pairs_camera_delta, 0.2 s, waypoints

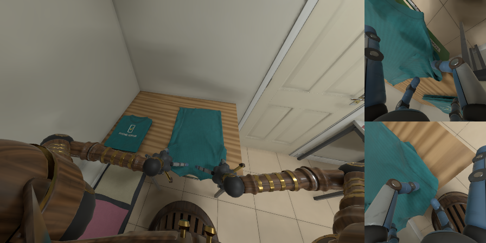R 238 318 771, 10 20 97, -20 96 -18, 50, tips 0 -35 179, 144 0 159, 0 35 179, -146 0 158. L -108 260 823, 10 20 97, -19 96 -18, 50, tips 0 35 179, 142 0 161, 0 -35 179, -138 0 164. Base. Head 11 49. Camera 1626, 0 -65 -76

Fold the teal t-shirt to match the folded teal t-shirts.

R: position x=+0 y=-3 z=-3 rotation rx=-1.1 ry=-0.4 rz=+0.3 grip=+1 thumb thumb_x=+0 thumb_y=+0 thumb_z=+0 index index_x=+2 index_y=+0 index_z=-2 middle middle_x=+0 middle_y=+1 middle_z=+0 ring ring_x=+0 ring_y=+0 ring_z=+0 | L: position x=-1 y=-3 z=-3 rotation rx=-1.1 ry=-0.4 rz=+0.3 grip=+1 thumb thumb_x=+0 thumb_y=+0 thumb_z=+0 index index_x=+4 index_y=+0 index_z=-4 middle middle_x=+0 middle_y=-1 middle_z=-1 ring ring_x=-5 ring_y=+0 ring_z=-4 | base forward=+0 left=+0 turn_left=+0.0
